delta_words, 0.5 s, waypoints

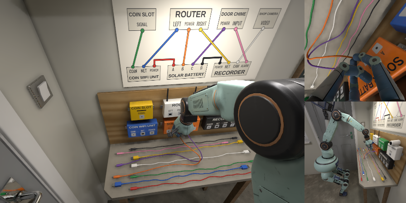R 145 552 503, -3 96 29, -13 -29 95, 12, tips 0 28 102, 7 -2 143, -7 -2 143. Base. Head -8 34. Camera 1428, 0 56 83, 100 0 0

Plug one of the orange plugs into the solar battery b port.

R left 1 up 1 away 8 tipaway 0 open 8t500500500i480502489m520502490 E500501
